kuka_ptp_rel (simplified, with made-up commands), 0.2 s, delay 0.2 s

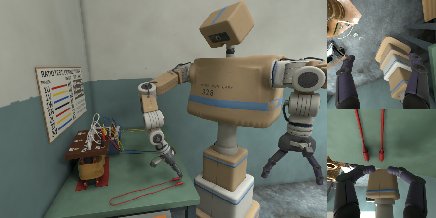R joints 76 6 -108 67 -68 20 -96, 302 -91 35, -42 17 -89, -39 -92 0, 25, tips 0 -21 130, 0 20 130. L joints 102 60 -104 142 -83 0 -71, 251 332 182, 0 0 -100, 47 -88 0, 126, tips 0 75 146, 0 -74 147. Torso joints 533. Base. Camera 880 400 531, -69 -69 -23, -70 71 -3

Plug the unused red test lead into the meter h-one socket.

R: PTP_REL {A1 -1.98, A2 -0.14, A3 -0.15, A4 1.50, A5 1.21, A6 -2.40, A7 1.39}
R: GRIP(25.1)
L: PTP_REL {A1 -0.01, A2 -0.03, A3 0.00, A4 -0.05, A5 0.00, A6 0.01, A7 -0.02}
